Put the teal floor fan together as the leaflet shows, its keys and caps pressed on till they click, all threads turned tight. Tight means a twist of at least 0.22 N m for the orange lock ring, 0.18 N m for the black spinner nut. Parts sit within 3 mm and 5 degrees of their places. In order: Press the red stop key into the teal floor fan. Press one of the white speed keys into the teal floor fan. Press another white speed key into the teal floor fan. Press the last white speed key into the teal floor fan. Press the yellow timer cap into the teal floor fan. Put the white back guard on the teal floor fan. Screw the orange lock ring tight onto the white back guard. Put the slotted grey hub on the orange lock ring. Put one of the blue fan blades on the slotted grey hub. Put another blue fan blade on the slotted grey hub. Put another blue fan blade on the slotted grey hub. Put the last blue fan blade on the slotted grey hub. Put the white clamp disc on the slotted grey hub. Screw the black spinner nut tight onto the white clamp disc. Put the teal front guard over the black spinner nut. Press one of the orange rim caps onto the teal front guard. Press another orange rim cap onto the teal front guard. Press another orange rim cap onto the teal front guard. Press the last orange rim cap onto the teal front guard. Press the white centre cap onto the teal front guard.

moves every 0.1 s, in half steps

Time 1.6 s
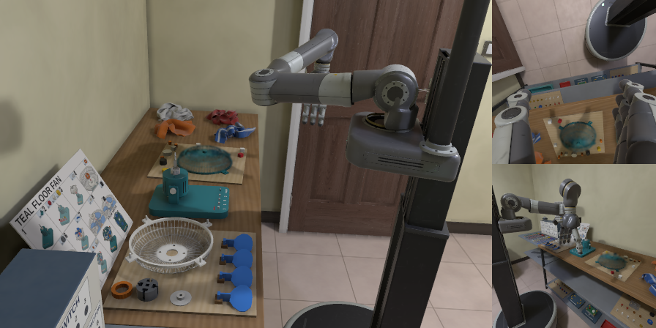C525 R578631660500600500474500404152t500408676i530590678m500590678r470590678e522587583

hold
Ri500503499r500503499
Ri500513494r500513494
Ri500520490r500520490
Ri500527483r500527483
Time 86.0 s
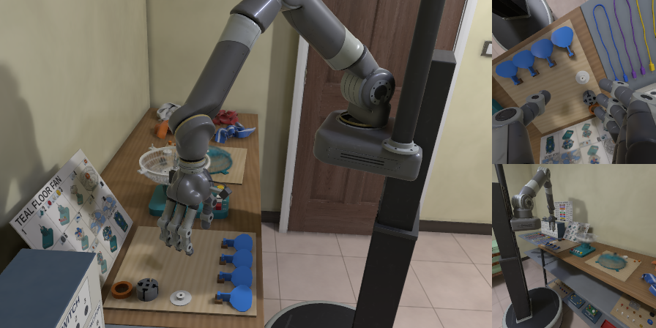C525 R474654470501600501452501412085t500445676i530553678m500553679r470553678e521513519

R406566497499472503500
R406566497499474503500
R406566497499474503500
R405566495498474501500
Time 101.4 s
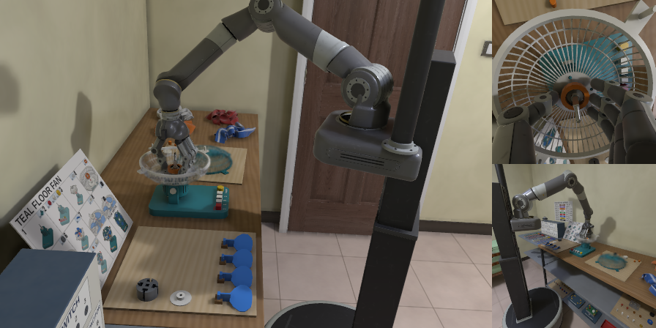C525 R447663589506600500596495472053t500461676i530536678m500537679r470536678e519532597

Rt500512500m500487500r500488500
Rt500501500i500501500m500499499r500501500
R498500501t500507497i500501499m500494497r500501499
Rt500516494i500496498m500488496r500496498
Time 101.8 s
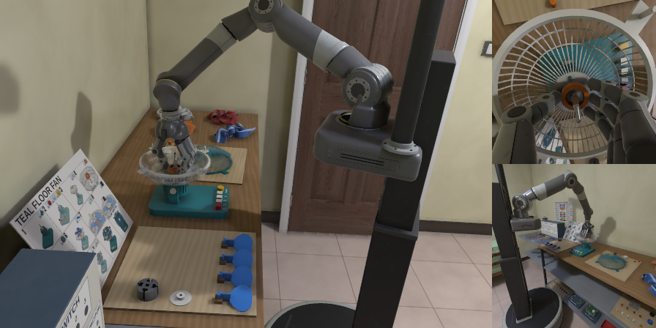C525 R446663589506600500596495472048t500466676i530531677m500537678r470531678e519532597

R500500500501504502500t500523492i500490497m500484496r500490497
R500498500501526502500t500521493
R503496501500554500500t500522493i500493499m500479496r500492499
R503496501500582500500t500522493i500493499m500478495r500495499
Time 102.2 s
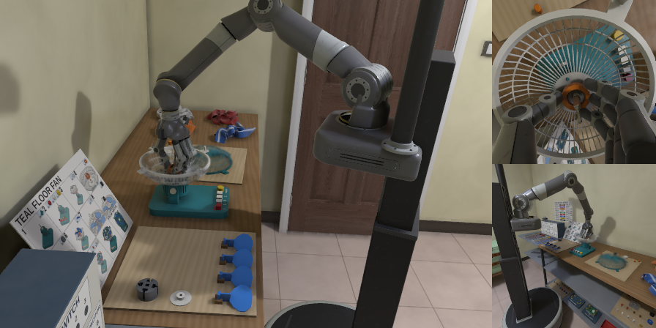C525 R446663589505600499584495446045t500469675i530524676m500537678r470521675e519531596

R503498501500602500500t500523493m500477495
R503498501500610500500t500523492r500497499
R504496500500612500500
R504496498500612500500
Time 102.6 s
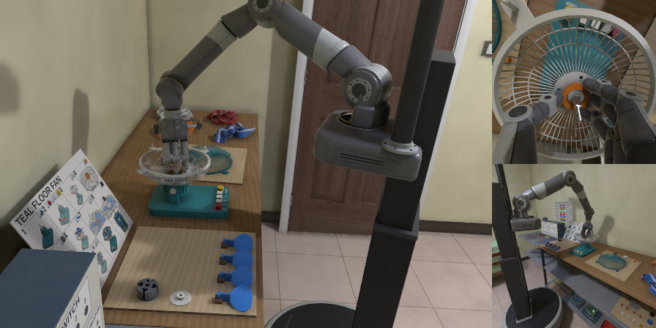C525 R447663590503600495515495401045t500469675i530524676m500537679r470520675e518529593

R504496498501610502500
R503498497500610500500
R501498497498610501500t500524492i500493498
R501498497500610500500m500476494
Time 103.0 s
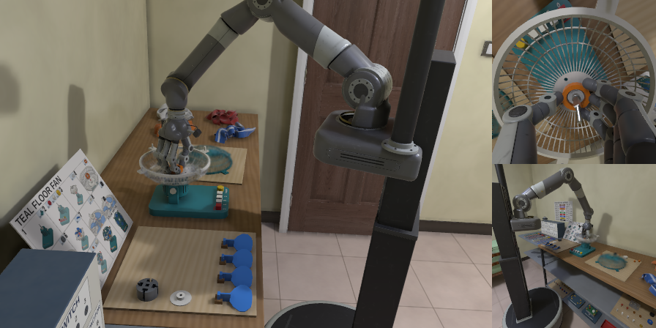C525 R448663590498600494436494424045t500469675i530523676m500537679r470519675e518524587

R500498496500610500500e488480450
R498496496500612500500
R498496496500612500500
R497496497500610500500
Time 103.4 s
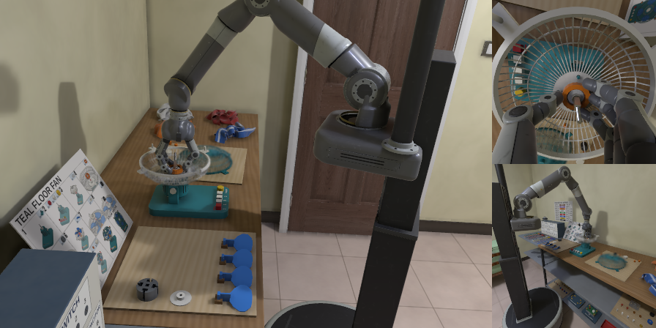C525 R448663589495600497400495499045t500469675i530523676m500537679r470519675e515520576

R497496497500610500500
R497496497500610500500
R496496500502610499500
R496496500502610499500
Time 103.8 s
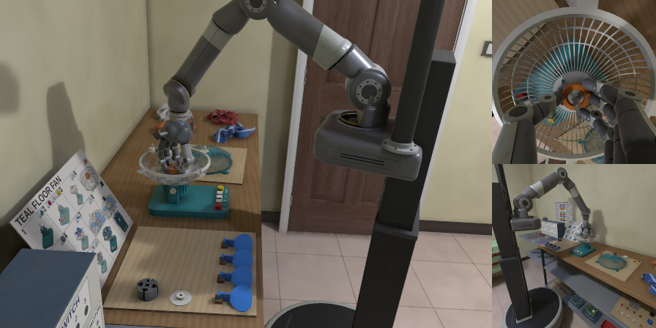C525 R448663588495600502434495575045t500469675i530523676m500537679r470519675e512520563

R496496500500610500500
R496496502500610500500
R496496502502610499500
R500496504502612499500m500478495r500496499
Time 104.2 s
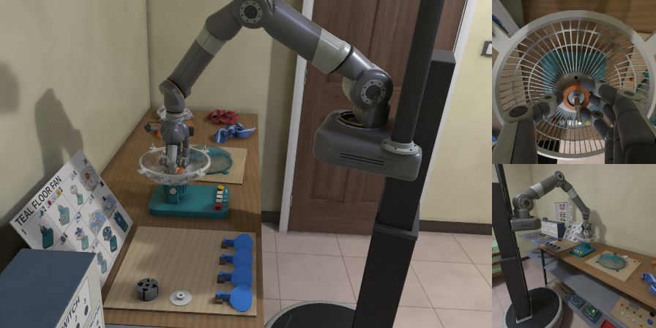C525 R447663588498600504513496599045t500469675i530520675m500537679r470522676e508523550

R500498504502612499500i500498500m500475494r500493498
R502500504502612499500t500522492m500479495
R502498504502612499500m500475493
R503498503501610497500
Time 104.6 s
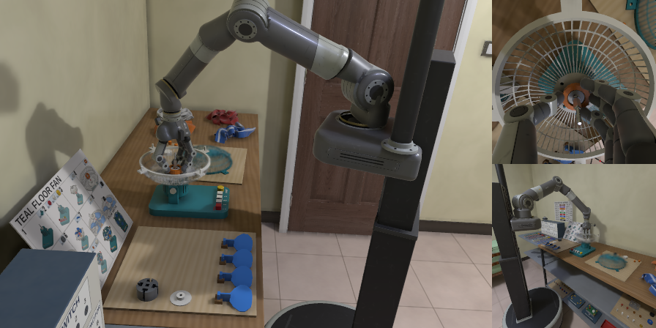C525 R446663589502600504584496555044t500470675i530519676m500537679r470522676e505530539

R503498503499610498500
R503498501500612500500
R504498500501606497500
R504498498499586498500
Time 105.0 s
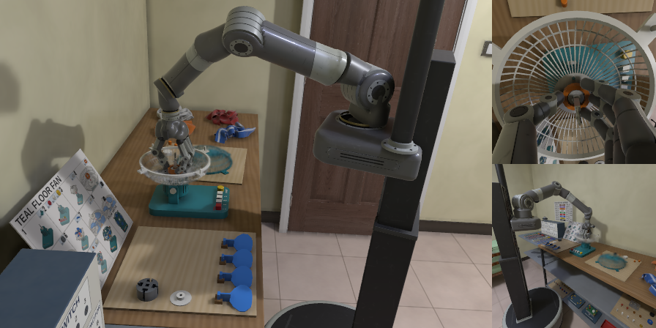C525 R446663590505600501597495476044t500470675i530519676m500537679r470522676e502539532

R503498497499562498500
R503498497499534498500
hold
hold
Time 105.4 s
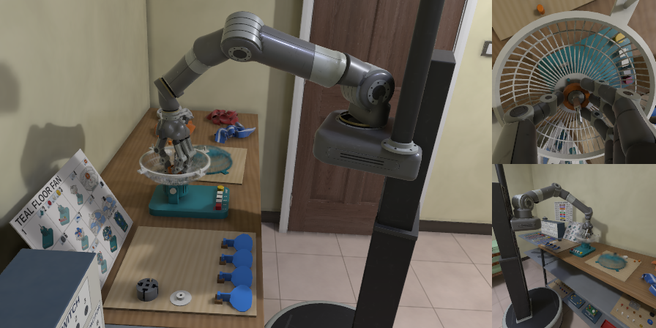C525 R446663590505600500590495456044t500470675i530519676m500537679r470522676e501542530

R502496495t500516495i500500499m500481496r500495498
R501494493t500506499i500500499m500493499r500498500
Rt500499500i500501500m500501500r500501500
R502492495498496501500t500498500i500502501m500502500r500502500
R502494495498474501500t500497500i500504501m500503500r500504500
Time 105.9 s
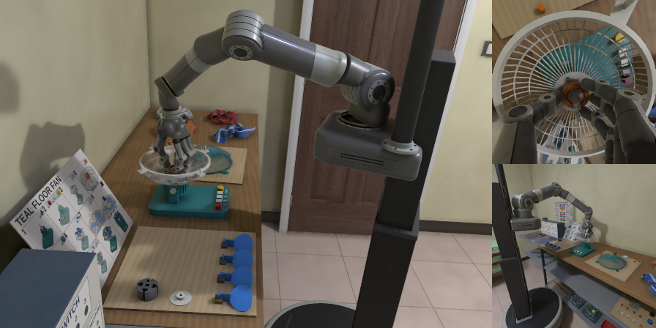C525 R446662589505600500591496459048t500467676i530520676m500539680r470523676e502541530

R502496495499446498500t500497499i500505500m500504499r500505500
R501498497501418497500t500492499i500514501m500505499r500512501
R501500497500398500500t500491500i500514502m500501499r500512501
R504500498500390500500t500494500i500512502m500497499r500510501
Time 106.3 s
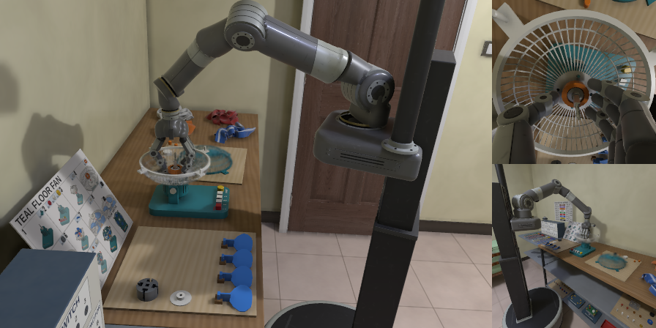C525 R447662589504600503597495525060t500460675i530534677m500543679r470535677e503535533

R504500498500390500500t500498500r500505501
R502500499500390500500
R504498498500390500500t500501500m500498500
R504498500500390500500i500501500r500501500
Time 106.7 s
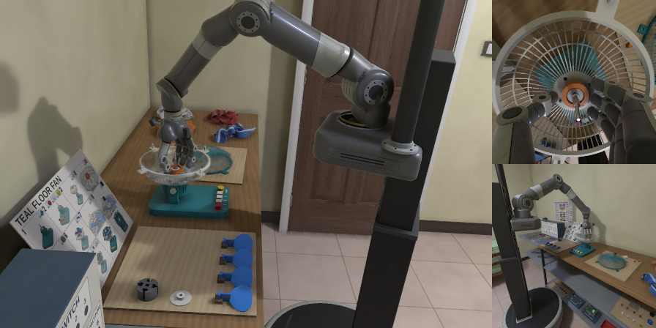C525 R447662588500600506544495589057t500459675i530538678m500539678r470538678e506527541

R504500500500390500500
R503500501498390501500
R503498501498392501500
R502498504500392500500
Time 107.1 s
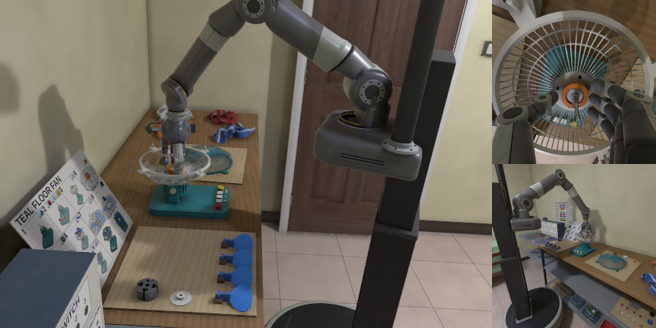C525 R447662589496600504462495592056t500459675i530538678m500538678r470539678e510521554

R503500503500390500500
R503500503500390500500
R500498504500390500500
R500498504500392500500
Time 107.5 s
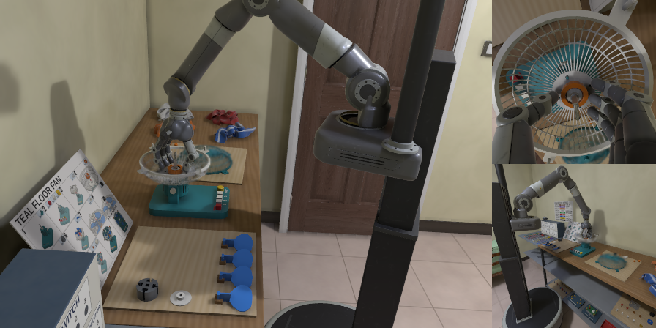C525 R448662589494600500405494531056t500459675i530538678m500538678r470539678e514519567

R500500504498392501500
R499500503497390499500
R499500503500390500500
R498500501500390500500
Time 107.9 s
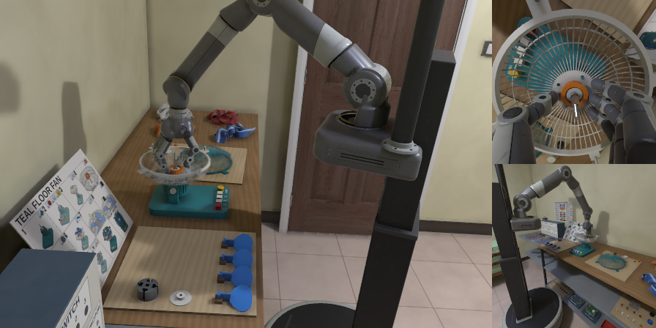C525 R448662590496600495415494448056t500459675i530538678m500538678r470539678e517520580

R498500501500392500500
R497502503500392500500
R496500502500390500500
R497500499500390500500
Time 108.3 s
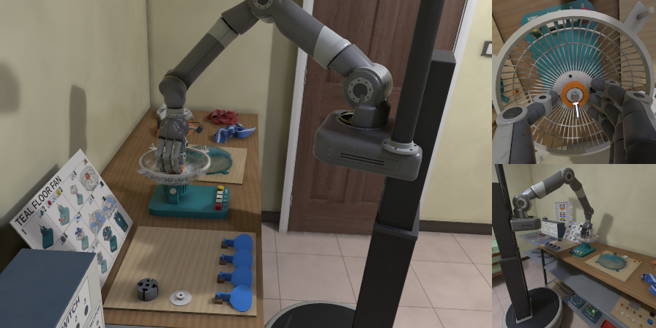C525 R447662590501600494483495402056t500459675i530538678m500538678r470539678e518525590

R497500499500390500500
R498502496500390500500
R497500497500392500500
R498500496500392500500
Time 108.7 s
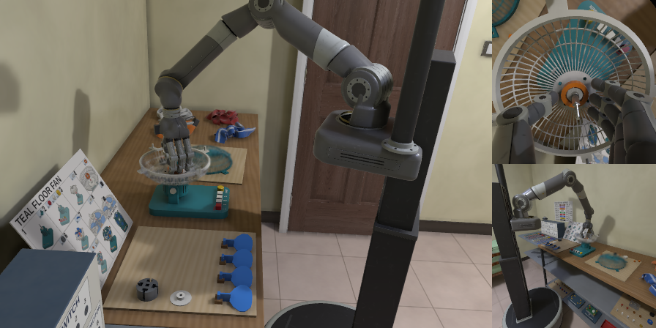C525 R447662589505600497563495423056t500459675i530538678m500538678r470539678e519529595

R499500498501394502500
R499504498501412502500
R501508497500438500500
R499506498500468500500
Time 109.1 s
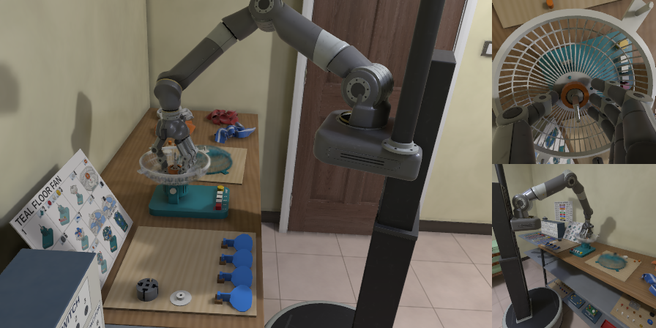C525 R447663589505600500596495471056t500459675i530538678m500538678r470539678e519531597

hold
R500498500
hold
Rt500504500i500496500m500496500r500496500
Rt500511500i500488500m500488500r500488500
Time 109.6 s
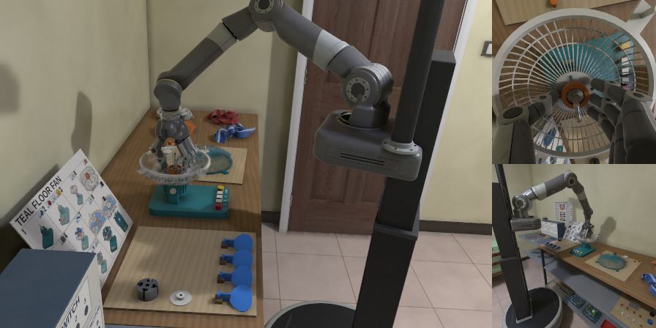C525 R446663589505600500596495472055t500460675i530538678m500538678r470538678e519531597

Rt500511500m500499500r500488500
Rt500507500i500495500m500498499r500494500
Rt500506498i500500499m500493498r500500499
Rt500514495i500497498m500486497r500497498
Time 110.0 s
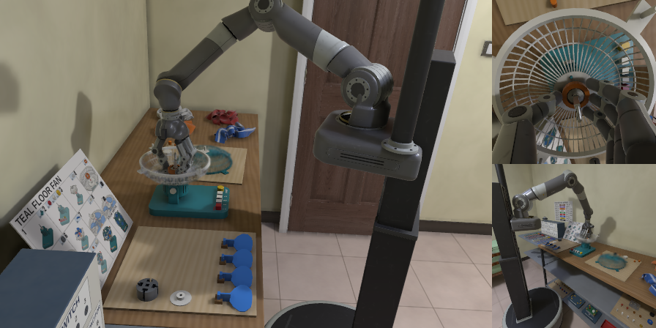C525 R446663589505600500596495472048t500467676i530528677m500538678r470528677e519531597

R502500499500504500500t500521492i500492497m500482496r500493497
R503500501500526500500i500493498
R503500501500552500500t500523492i500492498m500479495r500493498
R503500501499580498500t500522493i500494499m500478495r500495499
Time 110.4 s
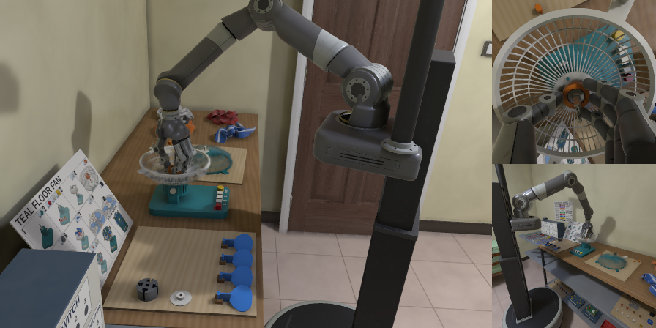C525 R446663590505600499584495446045t500469675i530522675m500538678r470520675e519531596

R504498500499602498500
R504498500500610500500t500523493m500477495r500498500
R504500498500612500500
R504500498500612500500m500476494r500498500
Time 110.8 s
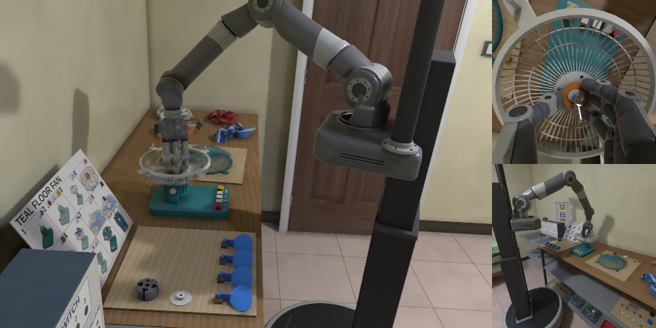C525 R447663590503600495516495401045t500469675i530522676m500538679r470518675e518528593

R505500496500612500500
R504500494500612500500
R502500495500612500500
R500500496498612501500
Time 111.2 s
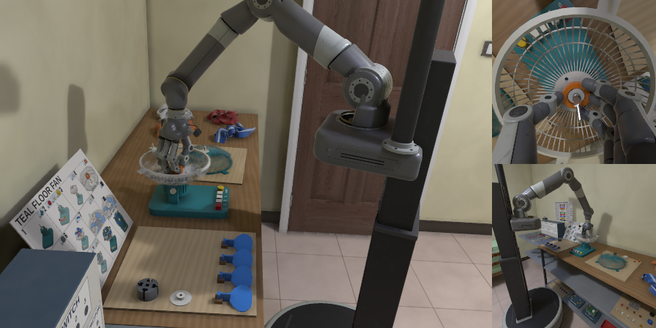C525 R448663590498600495436495423045t500469675i530521676m500538679r470518675e518524587

R499500494498612501500
R497498495500612500500
R497498495500612500500
R496498495500612500500
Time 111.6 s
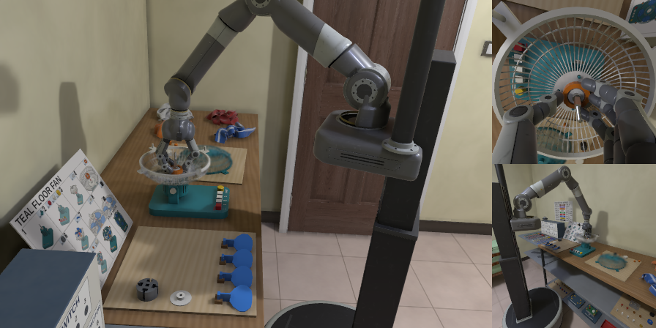C525 R449663589495600497400495498045t500469675i530521676m500538679r470518675e516520577

R496498495500612500500e481494431
R494498496501612502500
R494498496503612501500
R493498499500612500500
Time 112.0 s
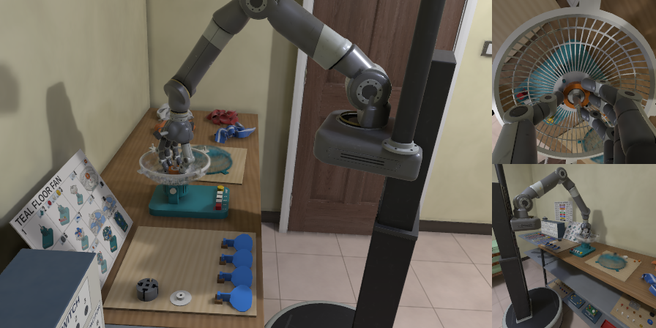C525 R448663588495600502434495575045t500470675i530521676m500538679r470518675e512520563

R494498501500610500500t500524491i500496499m500475494r500498499
R494498501502610499500
R495498503502612499500
R495498504500612500500
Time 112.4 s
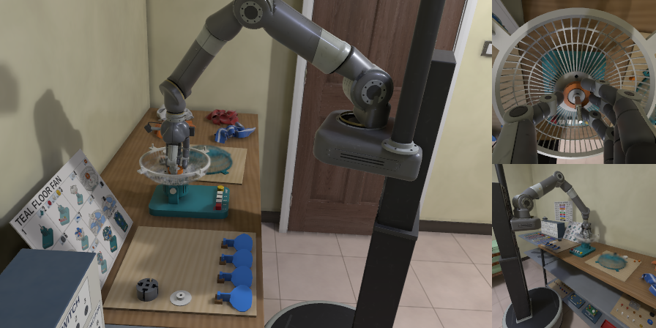C525 R447663588499600505512496599045t500470675i530520675m500538679r470517674e508523549

R496500506500614500500
R498500505502614499500
R498500505502612499500t500520494i500500501r500500501
R500500504502612499500t500516495i500502501m500477495r500501501
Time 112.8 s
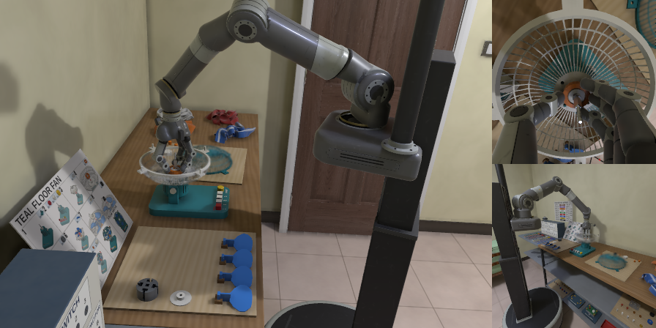C525 R446663588503600504583496555043t500471675i530519675m500537679r470517675e505531538

R503500505502612499500t500512497i500504502m500479496r500503502
R503500505502610499500t500508498i500506502m500482496r500505502
R502500504500606500500t500505499i500507502m500485497r500507502
R502500504500588500500t500503499i500503500m500489497r500506501
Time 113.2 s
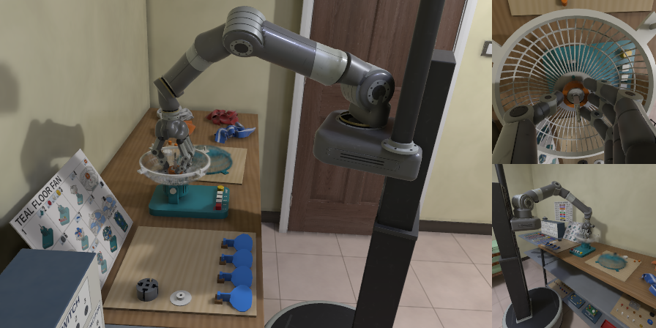C525 R446663589505600501599495485043t500469676i530524677m500536679r470521677e502539531

R501502502500564500500t500504499i500501500m500489498r500504501
R500502500500534500500m500490498
hold
Rm500492498
R500502500500500500500
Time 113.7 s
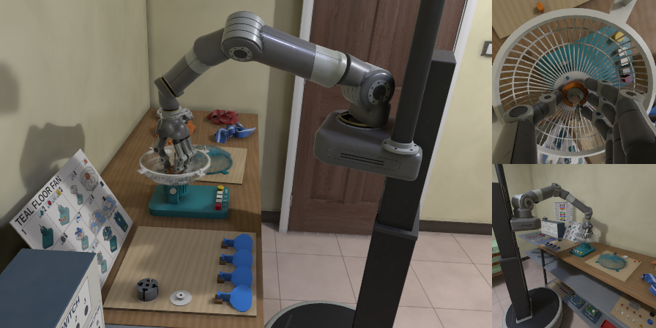C525 R446663589505600500590495456043t500468676i530525677m500534679r470525677e502542529

hold
Rt500504499m500494499
Rt500501500m500498500
R500500500t500499500i500501500m500501500r500501500
Rt500498500i500503500m500502500r500503500
R500500500500496500500t500496500i500504500m500503500r500504500
R500500500500478500500t500495500i500505500m500504500r500505500
R500498500500454500500t500490500i500512501m500509500r500512501
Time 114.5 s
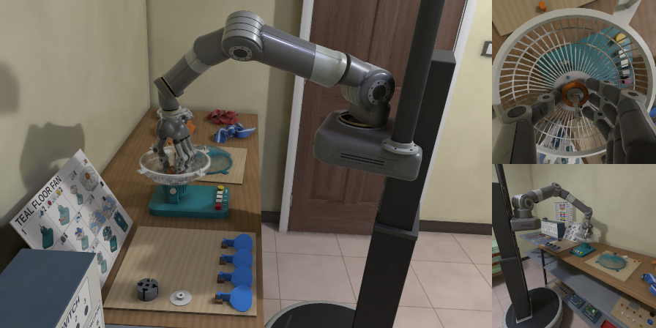C525 R446663589505600500593495463050t500464676i530529677m500537679r470529678e502541530

R502498499500430500500t500493500m500505500
R501498497500418500500i500508500m500501499r500508500
R501500497500428500500i500504500r500504500
R502500499500446500500
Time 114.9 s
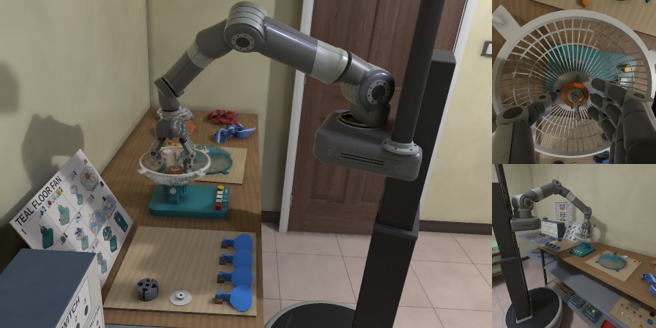C525 R446662589505600502599495511060t500458676i530539678m500541678r470539678e503536533

R500506500500472500500
R500512500
R500510500
hold
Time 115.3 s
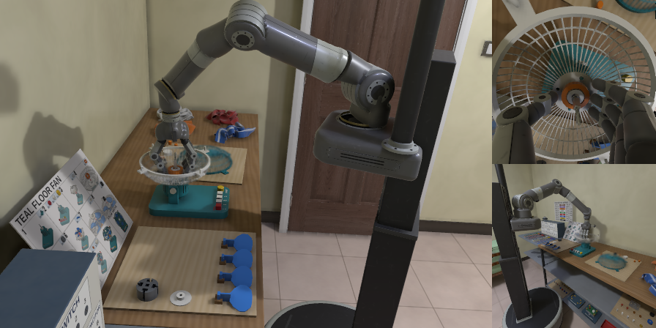C525 R447664589504600503595495529059t500458676i530540678m500540678r470540678e503535535

hold
Rt500508500i500492500m500492500r500491500
Rt500512500i500488500m500488500r500488500
Rt500512500i500488500m500488500r500488500
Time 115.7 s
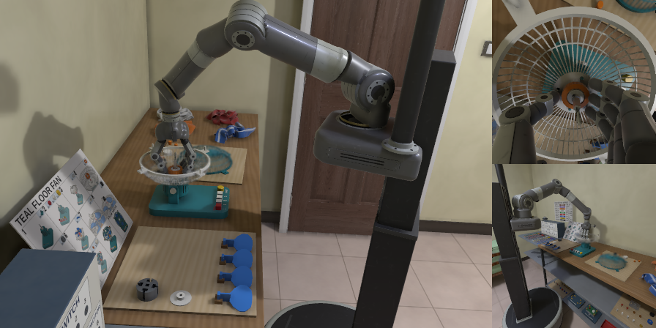C525 R446664589504600503596496529052t500462677i530532678m500537679r470531678e503535535

Rt500500499i500488500m500501500r500488500
Rt500504499i500500499m500497499r500500499
Rt500512497i500499499m500493498r500499499
Rt500521494i500496497m500488497r500496497
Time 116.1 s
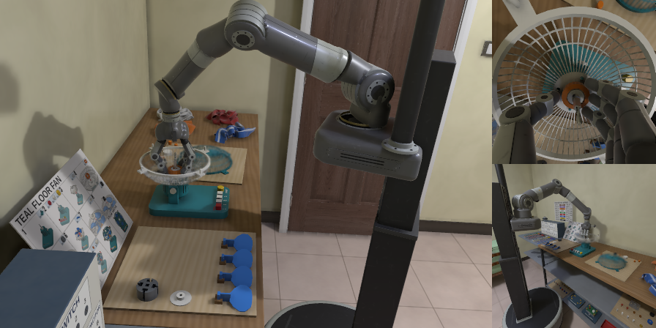C525 R446664589504600503596496529052t500462676i530527677m500537678r470526677e503535535

Rt500528491i500491497m500484496r500491497
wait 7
R505502502
hold
hold
hold
hold
hold
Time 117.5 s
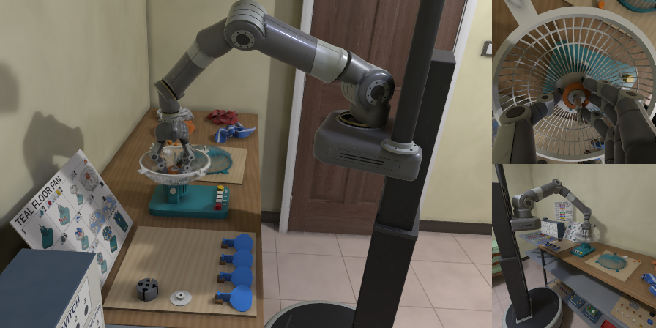C525 R446664588503600503596496529052t500463676i530524676m500538678r470521675e503535535

hold
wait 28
R505502502502514499500
R503502503502540499500
R503502501499558498500t500524492i500493498m500482496r500495499
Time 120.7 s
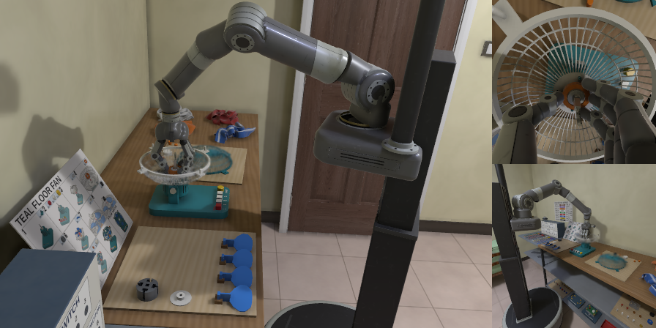C525 R446664589504600503599496510044t500470674i530522676m500537678r470520675e503536533

R503502501499562498500i500494499m500481497r500494499
R503502501500548500500
R503502501500524500500m500481496r500493498
Ri500496499
